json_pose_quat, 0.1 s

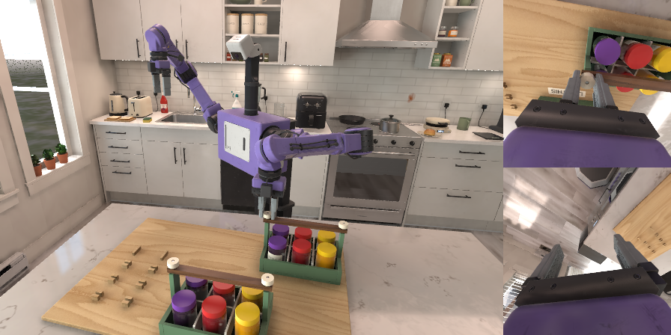R 386 -174 1402, 0 0 -100, 0 100 0, 94. L 321 450 1093, 0 0 -100, -60 80 0, 27. Base. Camera 867 1063 1564, -57 -74 -36, -79 61 2
{"right": {"position": [0.386, -0.174, 1.402], "rotation": [0.001, -0.001, 1.000, 0.000], "gripper": 0.094}, "left": {"position": [0.321, 0.450, 1.093], "rotation": [0.000, 0.314, -0.949, 0.000], "gripper": 0.027}, "base": [0.000, 0.000, 0.000]}

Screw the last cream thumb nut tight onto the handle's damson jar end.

{"left": {"rotation": [0.000, 0.310, -0.951, 0.001], "gripper": 0.042}}
